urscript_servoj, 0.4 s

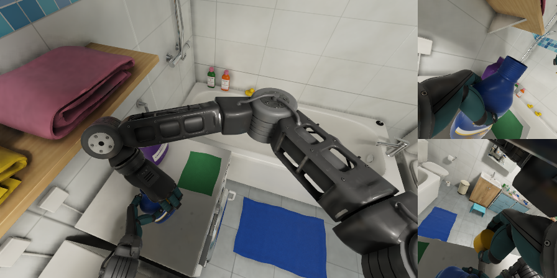R joints 84 22 -86 88 116 -114 -121, 426 -78 376, 0 0 -100, -97 -24 0, 44, tips 15 18 124, 21 77 125, 4 76 125, -12 71 122. L joints 13 29 -49 108 8 -29 95, 490 -43 226, 13 -87 -48, -99 -15 0, 58, tips 16 -15 124, 21 -88 126, 3 -88 126, -13 -87 122. Torso joints 566. Base. Camera 216 -48 872, 45 -39 -80, -65 -76 0
servoj([1.4737, 0.3925, -1.4947, 1.5405, 2.0183, -1.9873, -2.1152]) # right
rq_move(139) # right
set_thumb([0.015, 0.018, 0.124]) # right
set_index([0.021, 0.077, 0.125]) # right
set_middle([0.004, 0.076, 0.125]) # right
set_ring([-0.012, 0.071, 0.122]) # right
servoj([0.2353, 0.4999, -0.8561, 1.8868, 0.1408, -0.5035, 1.6512]) # left
rq_move(101) # left
set_thumb([0.016, -0.015, 0.124]) # left
set_index([0.021, -0.088, 0.126]) # left
set_middle([0.003, -0.088, 0.126]) # left
set_ring([-0.013, -0.087, 0.122]) # left
set_torso([0.566])
set_base([0.000, 0.000, 0.0000])

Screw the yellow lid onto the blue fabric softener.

servoj([1.6299, 0.3442, -1.6712, 1.5216, 2.0327, -2.0117, -2.4323]) # right
rq_move(179) # right
set_thumb([0.016, 0.031, 0.122]) # right
set_index([0.020, 0.068, 0.124]) # right
set_middle([0.004, 0.074, 0.124]) # right
servoj([0.2171, 0.4894, -0.9037, 1.9478, 0.1341, -0.5220, 1.6307]) # left
rq_move(141) # left
set_thumb([0.020, -0.046, 0.116]) # left
set_index([0.021, -0.073, 0.125]) # left
set_middle([0.004, -0.077, 0.124]) # left
set_ring([-0.012, -0.083, 0.121]) # left
set_torso([0.565])
set_base([0.000, 0.000, 0.0001])
